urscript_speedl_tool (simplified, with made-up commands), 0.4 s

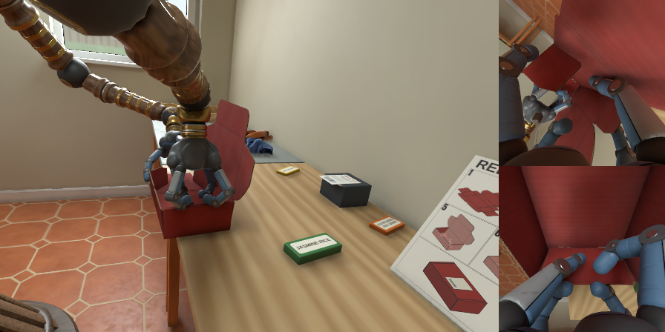R -95 332 607, 10 97 -22, 92 -17 -34, 15, tips 0 -3 180, 34 0 132, 1 32 134, -30 -4 133. L -182 333 846, 32 49 -81, -17 87 46, 46, tips 0 32 186, 102 0 179, 0 -34 132, -83 0 179. Base. Camera 380, 3 31 95, 99 -10 0

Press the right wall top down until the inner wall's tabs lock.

right: speedl(in_tool([-0.008, 0.006, 0.014, -0.22, -0.20, 0.01]), a=5)
right: rq_move(239)
right: set_thumb([0.000, 0.002, 0.000])
right: set_index([0.000, 0.000, 0.000])
right: set_middle([-0.003, 0.007, 0.001])
right: set_ring([-0.004, 0.010, 0.000])
left: speedl(in_tool([0.001, -0.001, 0.000, 0.00, 0.00, 0.00]), a=5)
left: rq_move(186)
left: set_thumb([0.000, 0.000, 0.000])
left: set_index([0.000, 0.000, 0.000])
left: set_middle([0.000, 0.000, 0.000])
left: set_ring([0.000, 0.000, 0.000])
set_base([0.000, 0.000, 0.000])
